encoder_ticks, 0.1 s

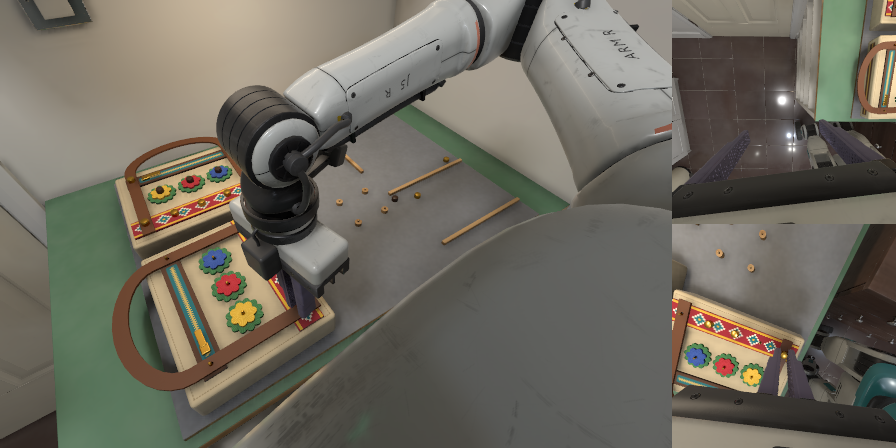R joints 104 45 -103 132 -85 82 -11, 320 -157 90, 0 -1 -100, -99 -11 0, 13. L joints 145 60 -126 112 118 -94 45, 380 300 247, 0 0 -100, 0 -100 0, 128. Torso joints 369. Base. Head -41 48. Camera 129 -52 486, 50 -44 -75, -66 -75 0
3227,2563,871,3551,1078,2977,1923,13,3696,2725,619,3327,3395,983,2564,128,369,0,0,2048,1576,2597

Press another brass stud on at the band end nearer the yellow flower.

3220,2562,866,3551,1067,2972,1925,0,3696,2725,619,3327,3395,983,2564,128,369,0,0,2048,1577,2596
